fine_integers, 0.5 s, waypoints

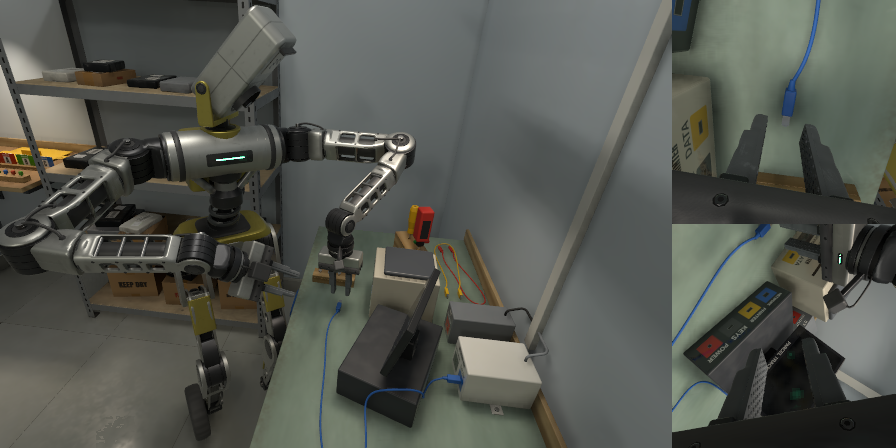R 441 18 211, 10 84 -54, -49 51 71, 33. L 351 209 64, 4 4 -100, -73 -68 -6, 30. Base. Camera 1020 -239 697, -75 47 -47, 51 86 5
44079,1827,21132,-5662,24396,12891,3270,35130,20921,6375,-28280,12291,-353,3000,0,0,0

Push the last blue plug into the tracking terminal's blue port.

44083,1819,21123,-5661,24397,12890,3270,34478,21367,5653,-29236,11438,17,3000,5,-10,-3
